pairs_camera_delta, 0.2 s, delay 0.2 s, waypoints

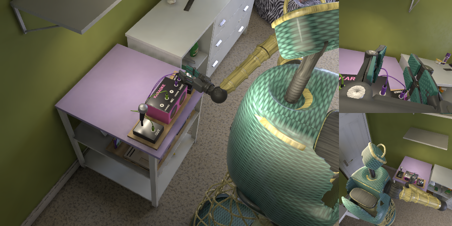R 85 -220 1716, -72 -56 42, 70 -57 44, 48. Base. Camera 1496, 2 -61 -79

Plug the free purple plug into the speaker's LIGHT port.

position x=+2 y=-8 z=-12 rotation rx=+0.2 ry=+0.1 rz=+0.0 | base forward=+0 left=+0 turn_left=+0.0
